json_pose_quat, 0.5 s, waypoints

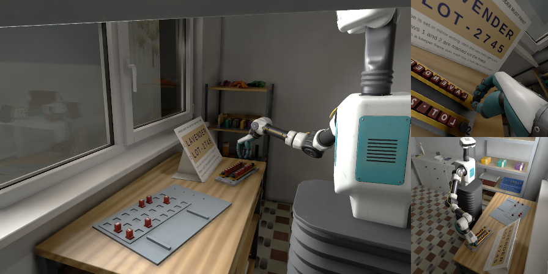R 512 -621 79, 0 0 -100, 98 -21 0, 13, tips 15 32 124, 24 59 126, 6 61 125, -10 41 59, -22 41 54. Base. Camera 134 749 544, 40 -88 -25, -91 -41 2
{"arm": {"position": [0.512, -0.621, 0.079], "rotation": [0.002, -0.778, -0.629, -0.001], "gripper": 0.013, "thumb": [0.015, 0.032, 0.124], "index": [0.024, 0.059, 0.126], "middle": [0.006, 0.061, 0.125], "ring": [-0.010, 0.041, 0.059], "little": [-0.022, 0.041, 0.054]}, "base": [0.000, 0.000, 0.000]}

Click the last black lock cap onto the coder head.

{"arm": {"position": [0.511, -0.625, 0.069], "rotation": [0.001, -0.778, -0.628, 0.000], "gripper": 0.000, "thumb": [0.016, 0.038, 0.123], "index": [0.023, 0.055, 0.124], "middle": [0.006, 0.057, 0.124], "little": [-0.021, 0.041, 0.054]}}
